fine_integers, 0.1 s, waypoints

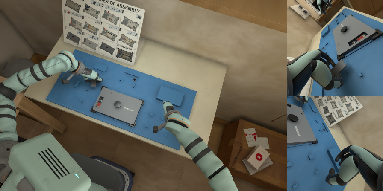R 492 -227 96, 0 0 -100, 91 42 0, 14, tips 14 21 90, 14 58 92, 5 37 63. L 535 160 33, 0 0 -100, -33 94 0, 10, tips 14 -23 90, 14 -56 91, 6 -36 55. Base. Camera 197 -206 996, 35 10 -93, 36 -93 3
49199,-22746,9598,16883,26476,-31,1428,1395,2053,9026,1441,5813,9181,511,3668,6270,53452,16039,3259,5328,-30941,-9,1031,1433,-2308,9004,1446,-5569,9103,560,-3629,5511,0,0,0

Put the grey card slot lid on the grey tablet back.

49199,-22732,9527,16844,26513,-29,1418,1379,2141,8978,1357,5822,9102,534,3671,6239,53297,15938,3225,4417,-31067,-36,0,1448,-2586,8884,1485,-5236,8977,558,-3630,5501,-58,0,0
